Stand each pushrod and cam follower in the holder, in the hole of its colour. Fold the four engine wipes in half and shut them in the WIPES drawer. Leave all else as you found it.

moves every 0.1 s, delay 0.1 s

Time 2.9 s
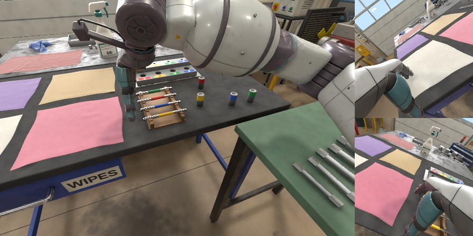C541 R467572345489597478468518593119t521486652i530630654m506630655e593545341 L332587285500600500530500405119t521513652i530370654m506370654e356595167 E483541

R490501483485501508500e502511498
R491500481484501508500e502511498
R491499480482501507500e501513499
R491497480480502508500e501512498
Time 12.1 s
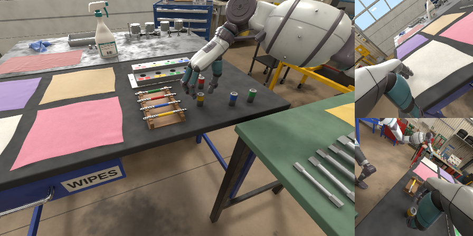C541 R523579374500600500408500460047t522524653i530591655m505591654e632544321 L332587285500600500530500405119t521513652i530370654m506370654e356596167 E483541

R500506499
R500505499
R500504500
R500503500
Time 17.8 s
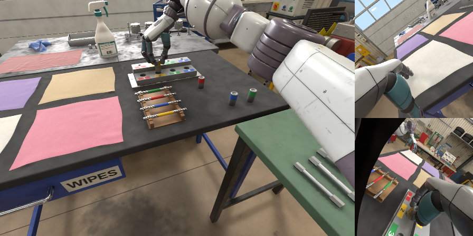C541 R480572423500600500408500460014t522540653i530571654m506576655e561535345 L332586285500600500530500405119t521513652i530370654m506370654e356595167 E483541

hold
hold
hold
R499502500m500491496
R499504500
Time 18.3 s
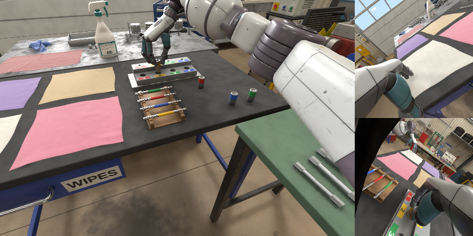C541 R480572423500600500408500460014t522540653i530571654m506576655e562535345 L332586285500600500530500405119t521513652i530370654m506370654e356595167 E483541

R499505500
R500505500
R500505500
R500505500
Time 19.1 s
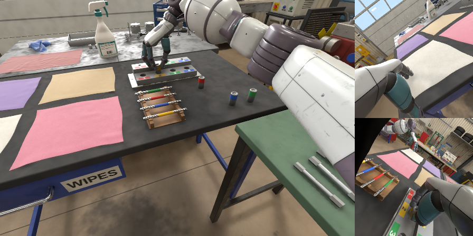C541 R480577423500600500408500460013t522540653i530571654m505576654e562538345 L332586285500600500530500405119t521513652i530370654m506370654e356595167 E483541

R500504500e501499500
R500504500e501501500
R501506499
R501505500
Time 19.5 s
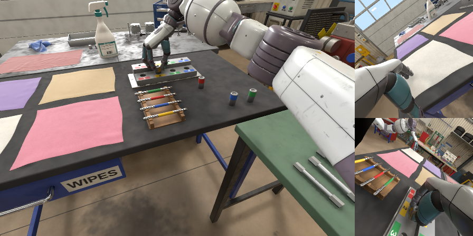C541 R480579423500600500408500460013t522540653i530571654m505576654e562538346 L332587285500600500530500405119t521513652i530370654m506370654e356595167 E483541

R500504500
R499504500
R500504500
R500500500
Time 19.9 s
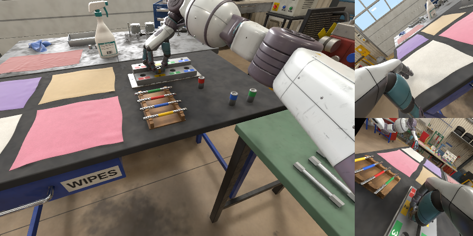C541 R480581423500600500408500460013t522540653i530570654m505576654e563539346 L332586285500600500530500405119t521513652i530370654m506370654e355595168 E483541

hold
hold
hold
hold
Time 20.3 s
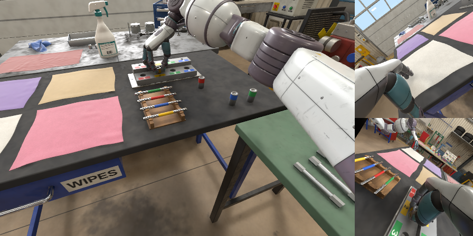C541 R480580423500600500408500460013t522540653i530570654m505576654e563539345 L332586285500600500530500405119t521513652i530370654m506370654e356595167 E483541

Rt500518495i499492497
Rt500512497i500495498m501495498
Rt500503500i500499500m500499500
Rt500499500i501500500m500501500
Ri500501500
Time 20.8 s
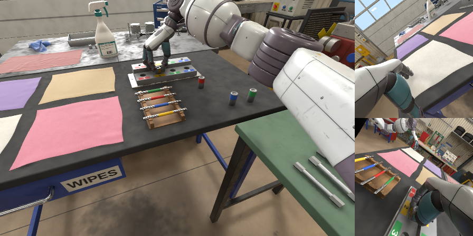C541 R480580423500600500408500460015t522538654i530571655m505577654e563539346 L332586285500600500530500405119t521513652i530370654m506370654e356595167 E483541

Rt500499500m500501500
Ri499502500
Rt500497500i500504500m500504500
Rt500493499i500512500m500508500
Rt500489499i500514500m500511500
Rt500489500i500514500m500511500
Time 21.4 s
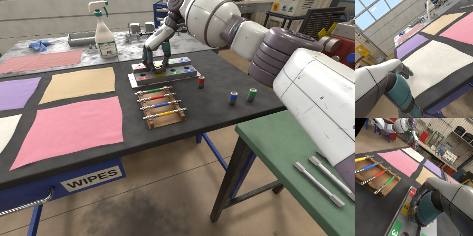C541 R480581423500600500408500460023t521535654i530576654m505581654e563539346 L332586285500600500530500405119t521513652i530370654m506370654e356595167 E483541

Rt500494500m500506500
hold
hold
Rm501499500
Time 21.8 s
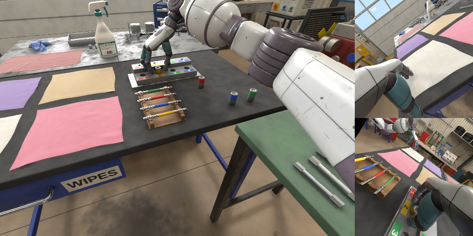C541 R480581423500600500408500460044t521526653i530590654m506591654e563539345 L332586285500600500530500405119t521513652i530370654m506370654e356595167 E483541

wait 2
R500495500
R500489500
R500480500
R502474499
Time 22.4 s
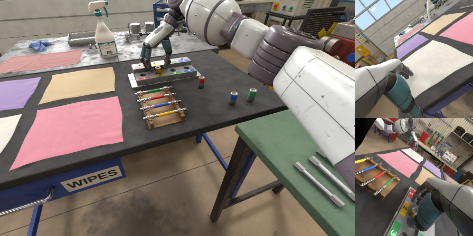C541 R480577423500600500408500460044t521525653i530590654m506590654e563538345 L332586285500600500530500405119t521513652i530370654m506370654e356595167 E483541

R511476495
R522484491500501500500
R533492488500502500500e546500495
R539499485500503500500e553503493
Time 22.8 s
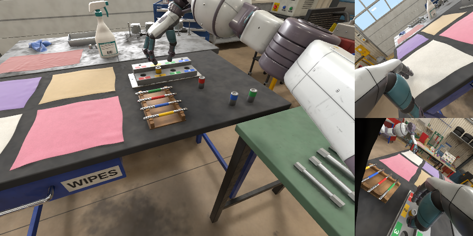C541 R489568419501600501408501462044t521525653i530590654m506590654e574535345 L332586285500600500530500405119t521513652i530370654m506370654e356595167 E483541

R541501484499503501500e553506490
R540501484499502501500
R540502484499502500500
R540503484499503500500
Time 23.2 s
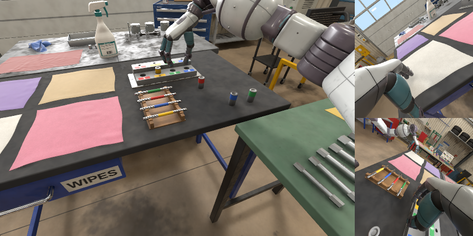C541 R506569412500600501406501465044t521525653i530590654m506590654e596537340 L332586285500600500530500405119t521513652i530370654m506370654e356595167 E483541

R540502484499503500500
R539502485499502500500e539502483
R534506487499502500500
R526511490
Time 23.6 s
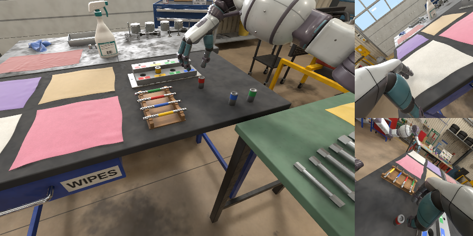C541 R521569407500600501405501469044t521525653i530590654m506590654e610539334 L332586285500600500530500405119t521513652i530370654m506370654e355595167 E483541

R515518494499501500500
R506523498
R500522500
R499518500
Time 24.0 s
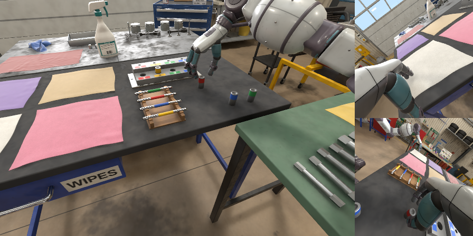C541 R527577404500600500405500470044t521525653i530590654m506590654e618542330 L332586285500600500530500405119t521513652i530370654m506370654e355595167 E483541

R500511500
R501506500
R500503500
hold
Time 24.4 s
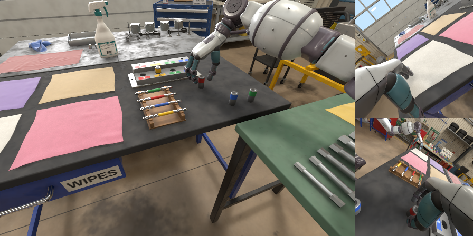C541 R527582404500600500405500470044t521525653i530590654m506590654e618545330 L332586285500600500530500405119t521513652i530370654m506370654e355595167 E483541

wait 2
Rt500503500i500497500m500497500
Rt500505500i500496500m500495500
Ri500496500
Rt500504500i500496500m500495500
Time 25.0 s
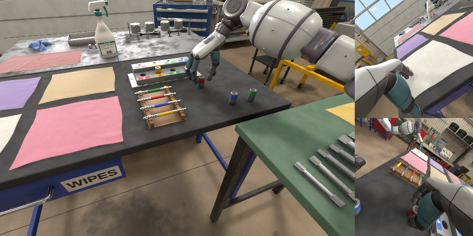C541 R527582404500600500405500470038t522529653i530587654m506587654e618545330 L332586285500600500530500405119t521513652i530370654m506370654e355595167 E483541

Rt500503500i500496500m500495500
Rt500503500i500496500m500495500
Rt500503500i500496500m500495500
Rt500504500i500496500m500495500
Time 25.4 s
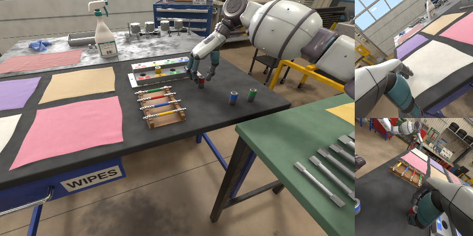C541 R527582404500600500405500470030t522532653i530583654m506581654e618545330 L332586285500600500530500405119t521513652i530370654m506370654e355595167 E483541

Rt500504500i500496500m500495500
Rt500504500i500496500m500495500
Rt500504500i500496500m500495500
Rt499499500i500496500m499500500
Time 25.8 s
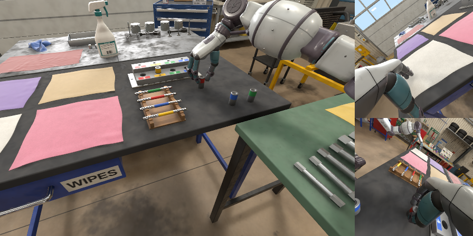C541 R527582404500600500405500470021t522536653i530578654m506576655e618545330 L332586285500600500530500405119t521513652i530370654m506370654e355595167 E483541

Ri500496500
Ri500496500m500501499
Ri500496500
Ri500495500
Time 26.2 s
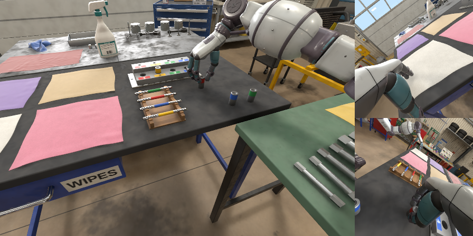C541 R527582404500600500405500470020t521535653i530574654m505577655e618545330 L332586285500600500530500405119t521513652i530370654m506370654e355595167 E483541

Ri500497500
Rt501506499i500498499m500498500
Rt501509498i500497498m500497499
hold
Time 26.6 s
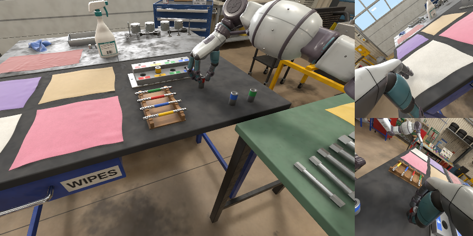C541 R527582404500600500405500470018t521535653i530570655m506576654e618545330 L332586285500600500530500405119t521513652i530370654m506370654e355595167 E483541

Rt500508498i499496498m500497498
Rt500509498i499495498m500496498
Rt500510497i499494498
Rt501510498
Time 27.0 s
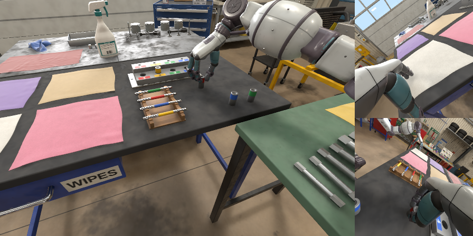C541 R527582404500600500405500470014t521538652i529570654m506576654e618545330 L332586285500600500530500405119t521513652i530370654m506370654e355595167 E483541

Rm500495498
R500497500t501510497i500494498e500495500
R500492500t501511497i500493498m501494498
R500483500t501512497
R500474500
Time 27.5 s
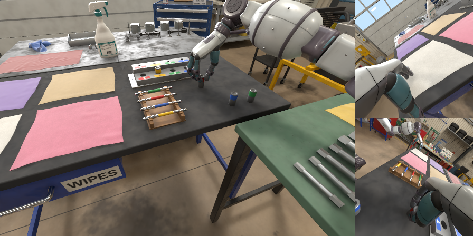C541 R527581404500600500405500470014t521539653i530569654m505576654e618544330 L332586285500600500530500405119t521513652i530370654m506370654e356595167 E483541

R497466500t501513497i500493498
R493464501t501515496i500492497m500493498e492485504
R483472503m500493497e484485509
R468486506i499491497m500492497e474492513
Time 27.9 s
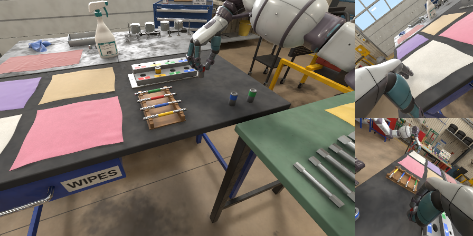C541 R525568405500600500405500470013t521539653i530569654m506576654e615539331 L332586285500600500530500405119t521513652i530370654m506370654e355595167 E483541

R458496509t501516496m501491497e467497515
R455500510500500501500e466495515
R455499509
R456499508
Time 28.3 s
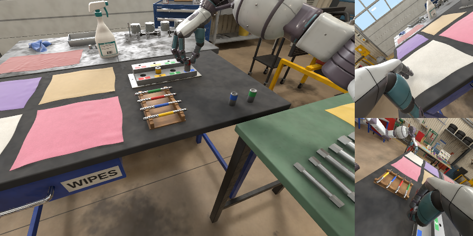C541 R509564408500600499405500470012t521540653i530568654m506576655e602536337 L332587285500600499530500405119t521513652i530370654m506370654e356595167 E483541

R455498509
R455499509e459496511
R455500509e458493510
R455500509m500490496e457493508
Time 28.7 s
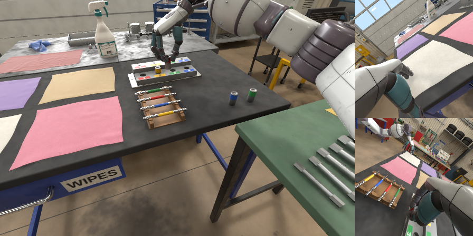C541 R489564412499600499405499470012t521540653i530568654m506576655e585535343 L332586285499600499530500405119t521513652i530370654m506370654e355595167 E483541

R457499508e456495507
R459499508501500500500e457494504
R467503507
R478509504
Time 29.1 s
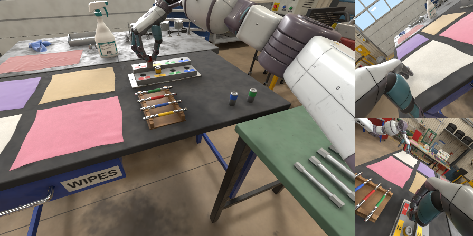C541 R470564415500600499405499470012t521540653i530567654m505576655e565532345 L332586285500600499530500405119t521513652i530370654m506370654e355595167 E483541

R488514502
R496516501
R499513501t500516495
R500508500
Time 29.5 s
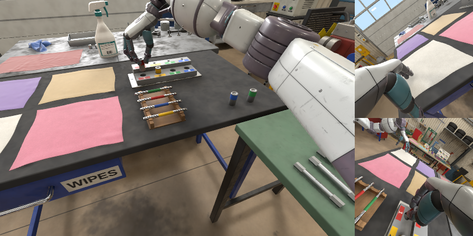C541 R464569416500600500405500470012t521540653i530567654m505576655e558535345 L332586285500600500530500405119t521513652i530370654m506370654e356595167 E483541

R500504500
hold
hold
Rm502489495
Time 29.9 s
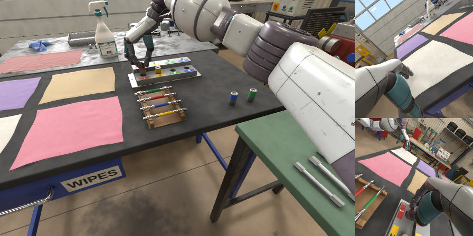C541 R464572417500600500405500470012t521540653i530567654m505576655e559536346 L332586285500600500530500405119t521513652i530370654m506370654e356595167 E483541

hold
R500501499
R500503498
R500504499
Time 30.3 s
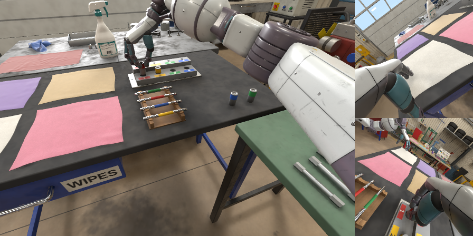C541 R464572416500600500405500470012t521540653i530567654m506576655e559536346 L332586285500600500530500405119t521513652i530370654m506370654e356595167 E483541

R500504500
R500505500
R500505499
R500504500t500516495i500494498
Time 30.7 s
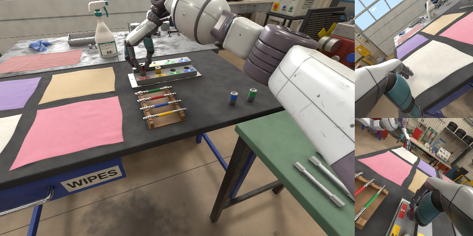C541 R464575416500600500405500470012t521540653i530567654m506576655e560538346 L332586285500600500530500405119t521513652i530370654m506370654e356595167 E483541

R500504500
R500504500
R501505500e502499500
R501505500
